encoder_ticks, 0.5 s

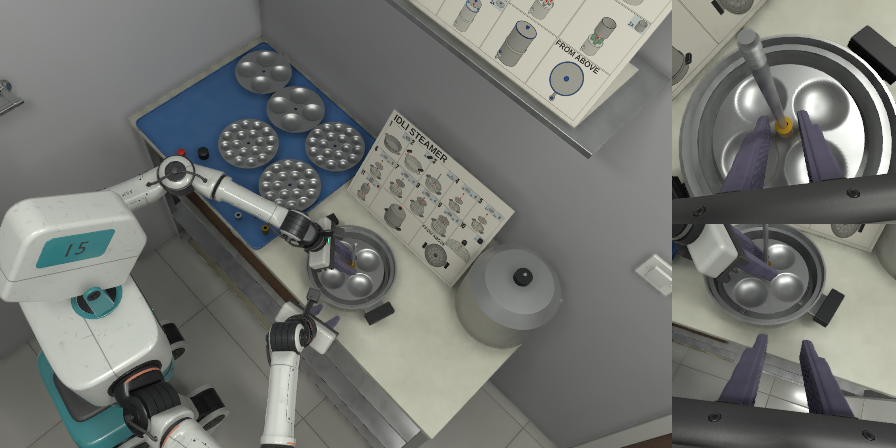R joints 141 69 -123 125 -88 64 37, 477 -253 1021, 54 19 -82, 33 -95 0, 38. L joints 99 -5 -106 56 -90 49 29, 642 -143 905, 46 -35 -81, -61 -80 0, 32. Torso joints 291. Base. Camera 151 -605 2394, 31 35 -88, 81 -58 6
3657,2834,646,3474,1052,2779,2466,38,3173,1987,839,2691,1024,2603,2383,32,291,0,0,2048

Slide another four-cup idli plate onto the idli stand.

3659,2834,647,3472,1055,2781,2465,38,3242,2053,831,2815,1036,2615,2437,32,289,0,0,2048
